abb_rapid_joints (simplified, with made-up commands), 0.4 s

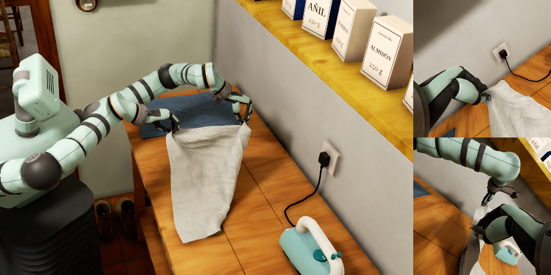R joints 132 12 -66 87 79 -65 86, 386 311 1102, 16 39 -91, 54 73 41, 0, tips 13 35 102, 17 47 105, 4 48 105. L joints 66 102 -21 100 104 -114 115, 529 507 1104, 26 -1 -96, -52 -85 -13, 0, tips 12 -31 105, 19 -42 105, 2 -42 106. Torso joints 144. Camera 1198 -520 1924, -50 63 -59, 76 64 4
T_ROB_R: MoveAbsJ [131.7,12.1,-66.5,86.8,79.3,-65.4,85.9], v10, fine, tool0;
T_ROB_R: g_MoveTo 0.3;
T_ROB_R: Set_thumb [13.3,35.0,102.4];
T_ROB_R: Set_index [17.4,47.3,104.8];
T_ROB_R: Set_middle [3.7,48.5,104.5];
T_ROB_L: MoveAbsJ [66.0,102.2,-21.1,100.1,104.3,-114.4,115.3], v10, fine, tool0;
T_ROB_L: g_MoveTo 0.0;
T_ROB_L: Set_thumb [12.0,-31.2,105.1];
T_ROB_L: Set_index [18.5,-41.6,105.4];
T_ROB_L: Set_middle [1.5,-42.0,106.4];
Set_torso [144.0];

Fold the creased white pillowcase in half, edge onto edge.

T_ROB_R: MoveAbsJ [136.5,14.7,-60.5,82.5,80.9,-64.5,78.9], v300, fine, tool0;
T_ROB_R: g_MoveTo 0.0;
T_ROB_R: Set_thumb [13.3,37.7,101.5];
T_ROB_R: Set_index [17.6,44.3,103.1];
T_ROB_R: Set_middle [3.7,48.0,104.5];
T_ROB_L: MoveAbsJ [84.4,95.3,-21.5,91.4,106.5,-130.3,115.3], v300, fine, tool0;
T_ROB_L: Set_thumb [14.9,-55.4,95.0];
T_ROB_L: Set_index [15.7,-26.5,98.6];
T_ROB_L: Set_middle [4.0,-32.6,101.5];
